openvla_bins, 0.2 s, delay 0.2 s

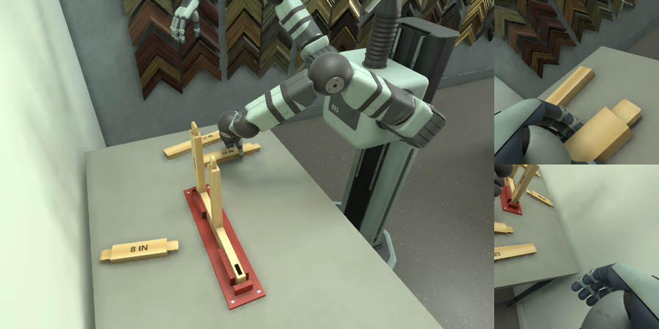R -192 -426 1079, 0 78 62, -59 50 -63, 57, tips 13 4 104, 18 74 105, 3 74 105, -11 75 102. L -28 -47 1041, 23 69 69, 38 59 -71, 34, tips 13 -15 104, 18 -62 105, 3 -62 105, -10 -62 102. Base. Camera 637, 1 -78 -63

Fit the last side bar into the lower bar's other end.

128 128 128 128 128 128 181 128 128 128 128 128 128 128 128 128 128 128 128 129 113 114 128 122 136 62 128 128 128 128 128 128 128 128 128 128 128 128 128 128 128
